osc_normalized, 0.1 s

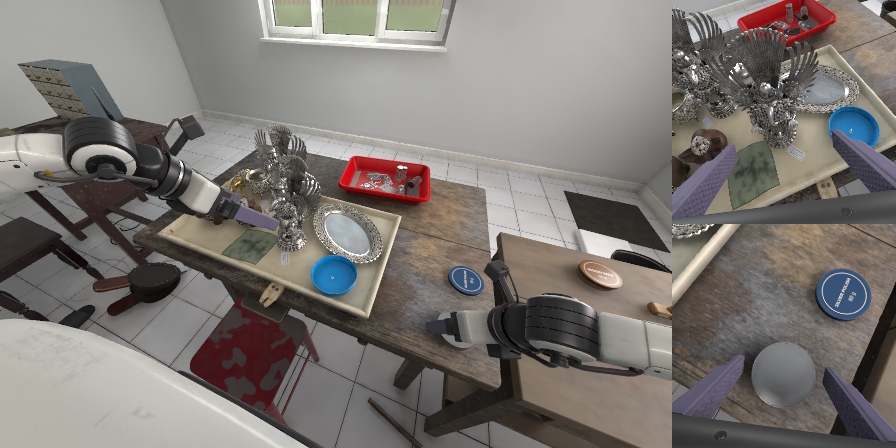R 444 -135 23, 35 14 -93, 37 -93 0, 106. L 438 354 206, 59 -17 -79, -28 -96 0, 128. Camera 146 31 543, 67 28 -69, 38 -92 0

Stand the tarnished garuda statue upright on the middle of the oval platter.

[-0.010, -0.018, 0.082, -0.002, 0.005, -0.008, -0.66, 0.010, 0.016, -0.017, -0.006, -0.009, 0.009, -1.00]
